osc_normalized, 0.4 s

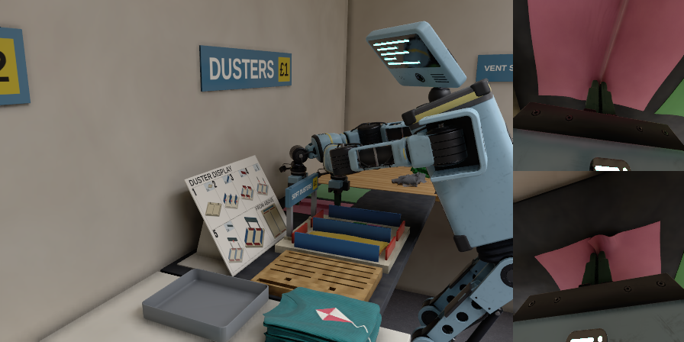R 655 -134 14, 1 0 -100, -2 -100 0, 2. L 478 -132 14, 0 0 -100, -1 -100 0, 2. Base. Camera -37 1566 551, 45 -87 -21, -89 -46 -1

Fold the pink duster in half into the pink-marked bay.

[0.005, -0.001, 0.150, 0.000, 0.000, 0.000, 1.00, 0.005, 0.000, 0.148, 0.000, 0.000, 0.000, 1.00, 0.000, 0.000, 0.000]
